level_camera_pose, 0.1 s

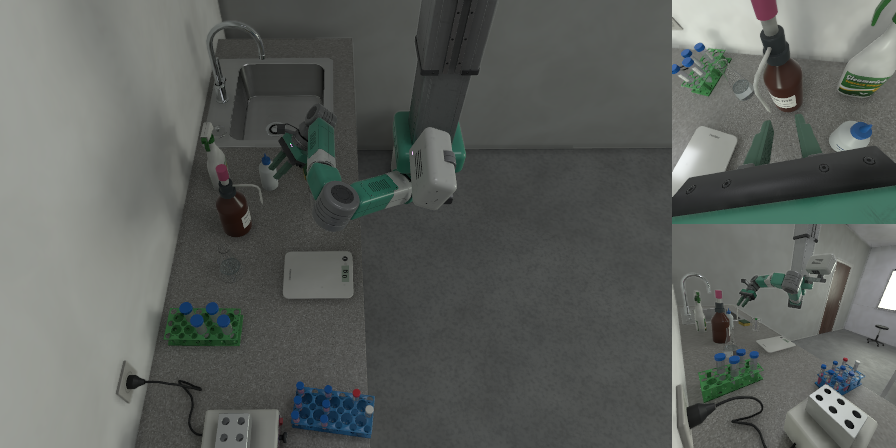R -192 1207 1037, -66 68 -32, -44 0 90, 31. Base. Camera 2329, 0 82 57, 100 0 0
R452802509434568468456500590031 B500500500

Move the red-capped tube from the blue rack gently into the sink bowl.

R454801497438568461446500584032
